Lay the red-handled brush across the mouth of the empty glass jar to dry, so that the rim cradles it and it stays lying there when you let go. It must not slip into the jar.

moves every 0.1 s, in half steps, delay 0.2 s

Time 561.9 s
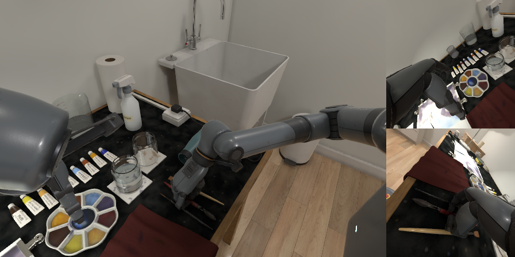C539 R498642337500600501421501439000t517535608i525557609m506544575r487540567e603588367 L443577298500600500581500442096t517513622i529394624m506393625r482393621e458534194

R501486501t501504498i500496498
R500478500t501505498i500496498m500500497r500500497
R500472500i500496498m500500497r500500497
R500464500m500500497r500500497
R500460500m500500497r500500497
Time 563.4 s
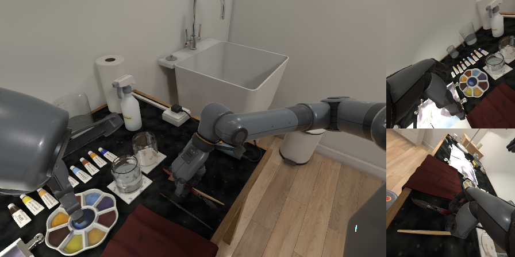C539 R497627339501600501421502439000t517535607i525556609m506545564r487542557e602583371 L443577298500600500581500442096t517513622i529394624m506393625r482393621e458534194

R437450564499500499500
R432462571499500499500
R429474574497500500500
R428486575497500500500
R428492575499500499500
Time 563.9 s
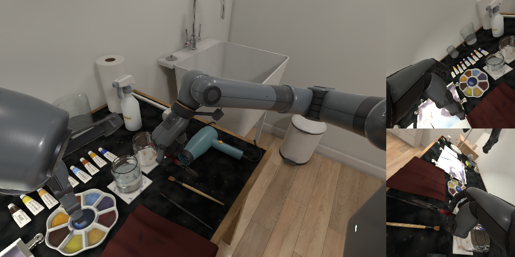C539 R483612354503600500421502438000t517535607i525556609m506545564r486542557e587577374 L443577298500600500581500442096t517513622i529394624m506393625r482393621e458534194

R432502568
R443512559500498500500
R456520546
R469524534
R482526522
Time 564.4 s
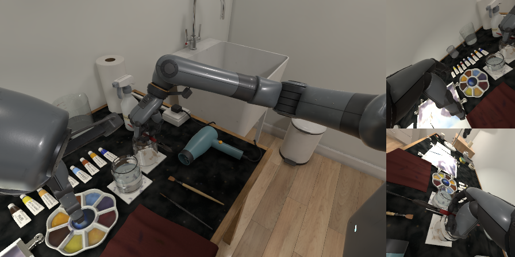C539 R464611374504600497422501437000t517535607i525556609m506545564r486542557e562572370 L443577298500600500581500442096t517513622i529394624m506393625r482393621e458534194

R491522511
R498518504
R500512500
R500506500
Rt500504500i499495497
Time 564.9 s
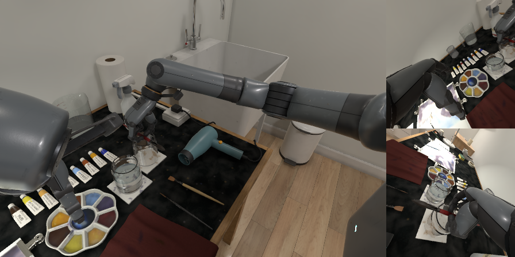C539 R460617379504600497422501437000t517535606i525556609m506545564r486542557e558573369 L443577298500600500581500442096t517513622i529394624m506393625r482393621e458534194

hold
hold
Rt501502500i500497499
R501504501t500500499i500499500
R501502501t500499500i500501500
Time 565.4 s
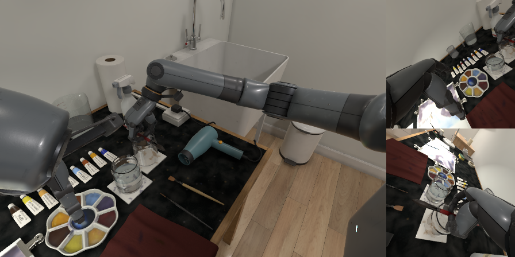C539 R460617378503600498422501438000t517535607i525556609m506545564r486542557e558573368 L443577298500600500581500442096t517513622i529394624m506393625r482393621e458534194

R500500500t500498500i500502500
R501498499t500497500i500503500
R501496499t500497500i500503500
R500488500t500492501i501509500m500499504r500499504
R500476500t500487500i501514500m500500506r500499505
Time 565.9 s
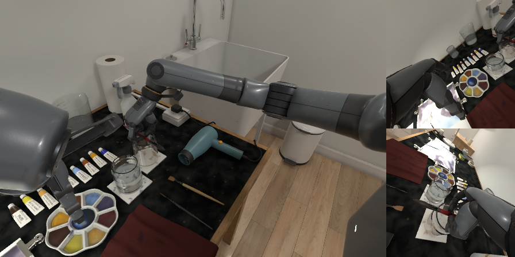C539 R460617378504600498422501437003t517533607i525559609m506545564r486542557e559573369 L443577298500600500581499442096t517513622i529394624m506393625r482393621e458534194

R503462503t500485502i501517501m500500506r500499505
R507446504t500485507i501516506m500500506r500499505
R512428510t500490506i501510506m500499505r500499505
R522416518
R530416524
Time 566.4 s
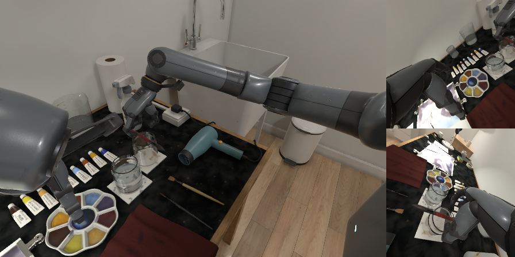C539 R461607379503600497422501437032t517514612i527580613m506544572r487540564e559570370 L443577298500600500581499442096t517513622i529394624m506393625r482393621e458534194

R539422530m500500501
R539440530e525470518
R533460527
R518478516
R504494504
